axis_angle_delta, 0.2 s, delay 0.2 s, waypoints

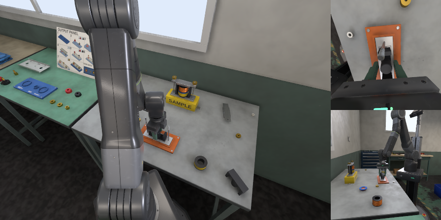R 332 -211 846, 0 0 -100, 62 -78 0, 44. Base. Head -27 47. Camera -97 -37 1508, 61 -31 -73, -45 -89 0

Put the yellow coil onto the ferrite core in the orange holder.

position: -4.2 -2.1 5.3; rotation: -0.90 -0.12 -0.41 0.1; gripper: 6.1
base: 0.0 0.0 0.0
head: 0.2 -0.1
